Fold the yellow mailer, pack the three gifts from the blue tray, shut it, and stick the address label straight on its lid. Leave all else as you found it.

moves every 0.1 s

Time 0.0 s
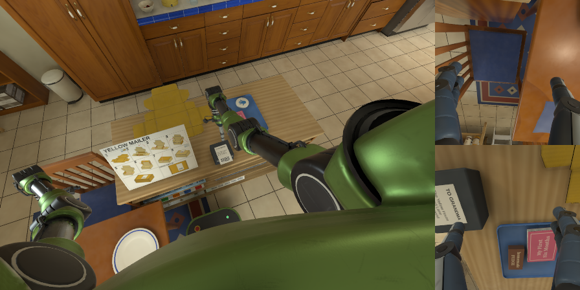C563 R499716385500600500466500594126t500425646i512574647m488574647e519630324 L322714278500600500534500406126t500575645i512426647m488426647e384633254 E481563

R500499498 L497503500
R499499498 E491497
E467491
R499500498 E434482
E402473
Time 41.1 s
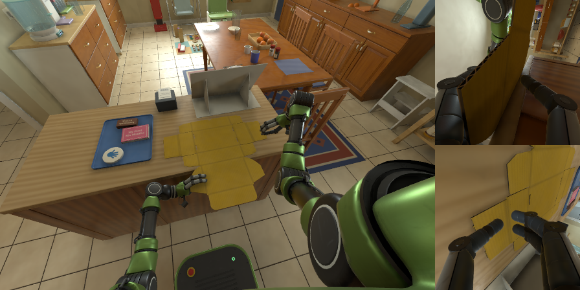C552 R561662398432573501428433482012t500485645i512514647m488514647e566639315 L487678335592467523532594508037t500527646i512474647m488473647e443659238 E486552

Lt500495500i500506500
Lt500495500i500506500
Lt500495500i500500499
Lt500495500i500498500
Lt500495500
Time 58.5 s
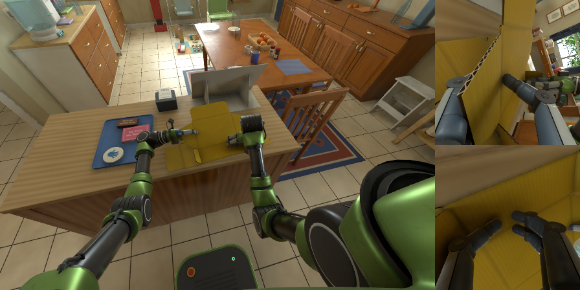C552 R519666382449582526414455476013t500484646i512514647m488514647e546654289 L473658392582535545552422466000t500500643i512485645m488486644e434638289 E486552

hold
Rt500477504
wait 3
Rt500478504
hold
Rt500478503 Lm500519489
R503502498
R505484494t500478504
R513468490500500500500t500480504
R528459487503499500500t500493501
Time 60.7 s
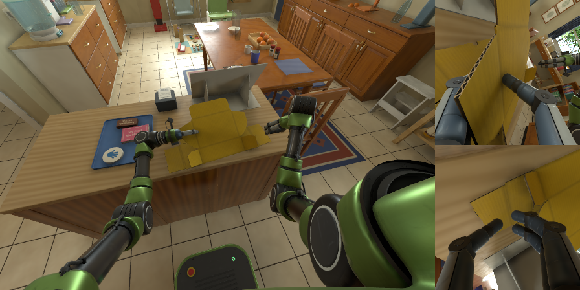C552 R566655394449582524414454476012t500484646i512514647m488514647e562646304 L474652388581531549555430454000t500500643i512485645m488487644e435642283 E486552

L502488489511501502500
R500501503 L502487486512501503500
L503486484514501503500
L503486483514501503500
L504487482515501503500
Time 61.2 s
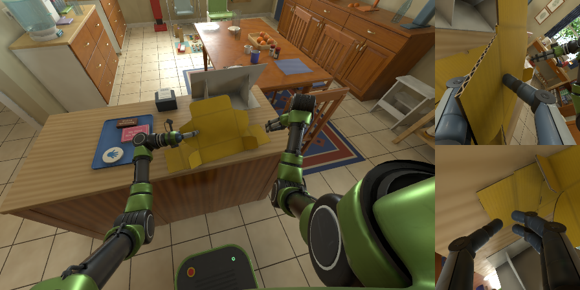C552 R567656398450583525414455476012t500484646i512514647m488514647e563645306 L475647382581525554557442442000t500500643i512485645m488487644e436646278 E486552

L504486479516502504500
L505486476518502504500
L506487474519502504500
L506488473520502504500
L506489472520502505500t500487492i500516494
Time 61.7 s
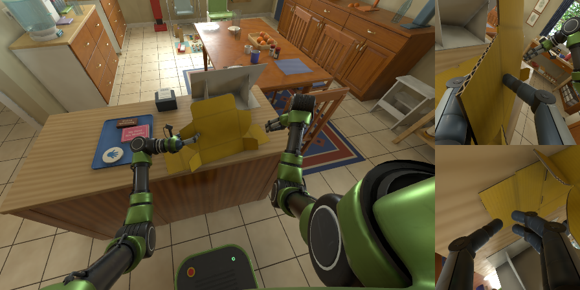C552 R567657398450583525414455477012t500484646i512514647m488514647e563645306 L478641373581514557558463428000t500500643i512485645m488487644e438650269 E486552

L507491471521502505500
L507493470521502505500
L507496470522502505500
L507498469522502506500
L506500473519502505500
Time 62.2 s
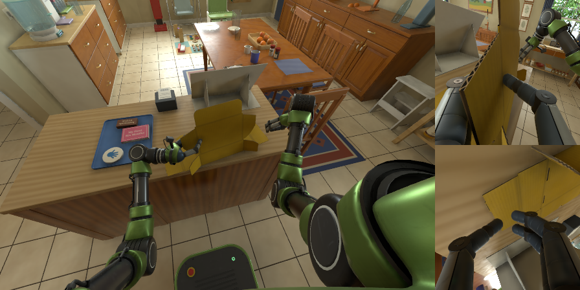C552 R567657398450583525414455477012t500484646i512514647m488514647e563645306 L481637361581502558558493419000t500501643i512485645m488487643e440654259 E486552

L503501482
R499499499
L499502497501500501500
hold
hold
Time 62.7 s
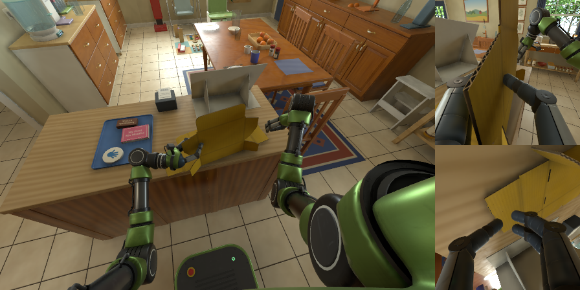C552 R567657398450583525414455477012t500484646i512514647m488514647e563645306 L482637356582498557557504418000t500501643i512485645m488487643e440656255 E486552

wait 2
Lt500491496i500509497m500511495
Lt500499499i500502499m500502499
Lt500501500i500499500m500499500
Lt500502500i500498500m500498500
Lt500503500i500497500m500497500
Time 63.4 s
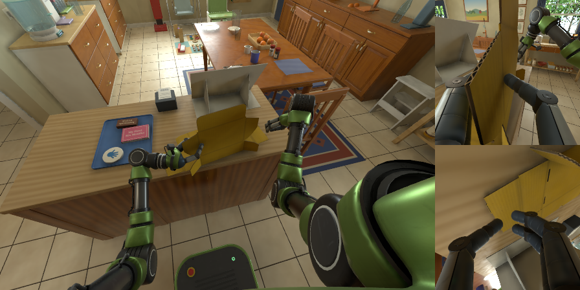C552 R567657398450583525414455477012t500484646i512514647m488514647e563645306 L482638356582499557557504418002t500503644i512483646m488485644e440656255 E486552

Lt500509500i500494500m500493500
Lt500524501i500485500m500483502
Lt500524502i500486501m500483503
Li500492501m500489502
Li500499501m500497501
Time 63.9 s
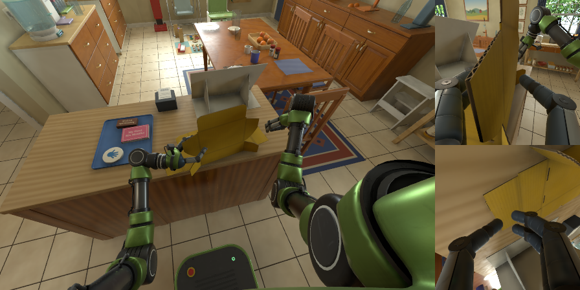C552 R567657398450583525414455477012t500484646i512514647m488514647e563645306 L482638356582499557557503418042t500528645i512469647m488468646e440656255 E486552

Lt500503500i500501500m500502500
hold
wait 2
L494499497
L480497492
L466496487
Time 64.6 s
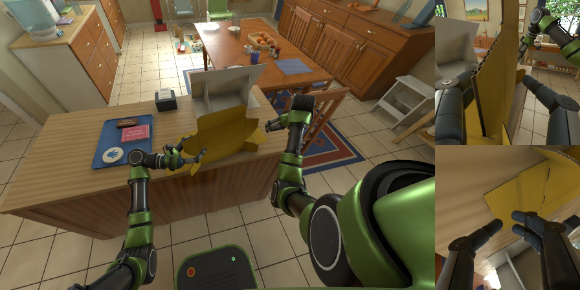C552 R567657398450583525414455477012t500484646i512514647m488514647e563645306 L480637355582499557557503418044t500531645i512470647m488470646e440656255 E486552

L457495484500498499500
L455495483500496499500
L455495483500493498500
L461496485500493498500
L476497490500495498500
